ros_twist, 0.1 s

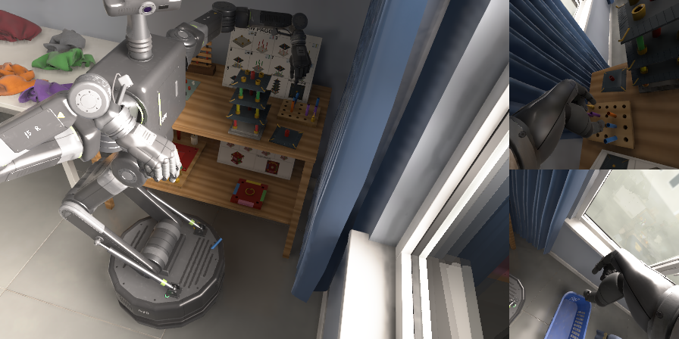R 207 -335 1161, 1 0 -100, 100 8 1, 23, tips 15 20 125, 15 73 125, 7 44 74, -10 40 66, -22 39 59. L 387 559 935, 0 -1 -100, -44 90 0, 23, tips 15 -21 124, 15 -73 126, 6 -43 74, -10 -40 66, -22 -39 59. Base. Camera 500 -852 1757, -12 70 -70, 97 24 8

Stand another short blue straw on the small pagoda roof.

right_twist: {linear: {x: 0.000, y: 0.000, z: 0.000}, angular: {x: 0.00, y: 0.00, z: 0.00}}
right_gripper: {position: 0.023}
right_thumb: {thumb_x: 0.000, thumb_y: 0.000, thumb_z: 0.000}
right_index: {index_x: 0.000, index_y: 0.000, index_z: 0.000}
right_middle: {middle_x: 0.000, middle_y: 0.000, middle_z: 0.000}
right_ring: {ring_x: 0.000, ring_y: 0.000, ring_z: 0.000}
right_little: {little_x: 0.000, little_y: 0.000, little_z: 0.000}
left_twist: {linear: {x: 0.041, y: 0.049, z: -0.162}, angular: {x: -0.02, y: -0.01, z: 0.06}}
left_gripper: {position: 0.023}
left_thumb: {thumb_x: 0.000, thumb_y: 0.000, thumb_z: 0.000}
left_index: {index_x: 0.000, index_y: 0.000, index_z: 0.000}
left_middle: {middle_x: 0.000, middle_y: 0.000, middle_z: 0.000}
left_ring: {ring_x: 0.000, ring_y: 0.000, ring_z: 0.000}
left_little: {little_x: 0.000, little_y: 0.000, little_z: 0.000}
cmd_vel: {linear: {x: 0.000, y: 0.000}, angular: {z: 0.00}}
